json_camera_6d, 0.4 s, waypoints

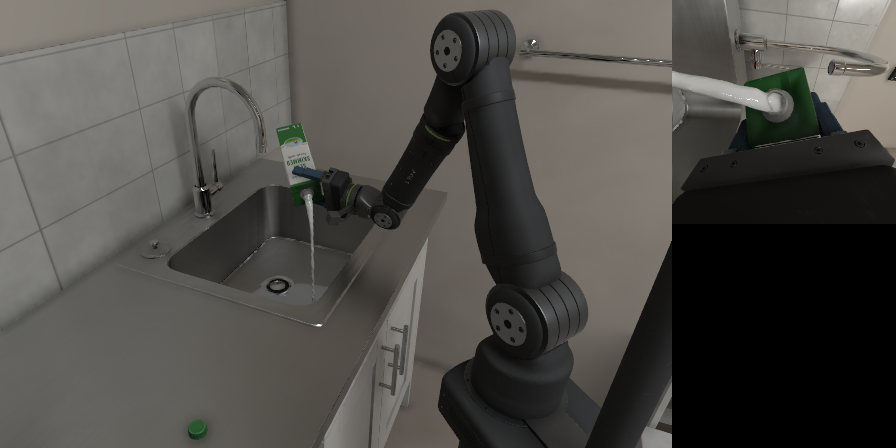R -81 -95 1128, -89 -28 36, -11 -64 -76, 67. Camera 783, 0 -86 -50
{"arm": {"position": [-0.081, -0.095, 1.128], "rotation": [-0.447, 0.713, -0.540, -0.108, -0.642, -0.759], "gripper": 0.067}}

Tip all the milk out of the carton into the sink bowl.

{"arm": {"position": [-0.079, -0.099, 1.131], "rotation": [-0.447, 0.760, -0.471, -0.118, -0.572, -0.812], "gripper": 0.057}}
